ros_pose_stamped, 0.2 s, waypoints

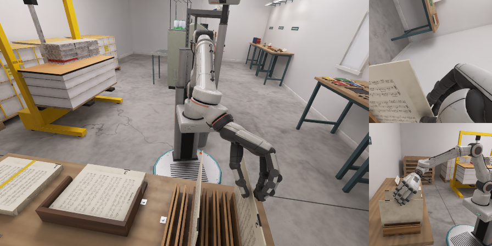R 816 5 224, 64 -9 -77, 27 95 11, 11, tips 21 51 177, 30 82 178, 5 83 178, -18 83 173, -39 86 155. Camera 1087 -243 616, -85 15 -51, 14 99 5
pose: {position: {x: 0.8161, y: 0.0055, z: 0.2238}, orientation: {x: 0.150, y: 0.928, z: 0.006, w: 0.342}}
gripper: {position: 0.0106}
thumb: {thumb_x: 0.0211, thumb_y: 0.0506, thumb_z: 0.1767}
index: {index_x: 0.0299, index_y: 0.0821, index_z: 0.1783}
middle: {middle_x: 0.0054, middle_y: 0.0829, middle_z: 0.1776}
ring: {ring_x: -0.0180, ring_y: 0.0833, ring_z: 0.1728}
little: {little_x: -0.0394, little_y: 0.0864, little_z: 0.1546}

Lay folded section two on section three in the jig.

pose: {position: {x: 0.8181, y: 0.0049, z: 0.2222}, orientation: {x: 0.142, y: 0.929, z: 0.005, w: 0.342}}
gripper: {position: 0.0000}
thumb: {thumb_x: 0.0212, thumb_y: 0.0557, thumb_z: 0.1767}
index: {index_x: 0.0299, index_y: 0.0726, index_z: 0.1784}
middle: {middle_x: 0.0054, middle_y: 0.0762, middle_z: 0.1777}
ring: {ring_x: -0.0180, ring_y: 0.0748, ring_z: 0.1728}
little: {little_x: -0.0395, little_y: 0.0796, little_z: 0.1546}
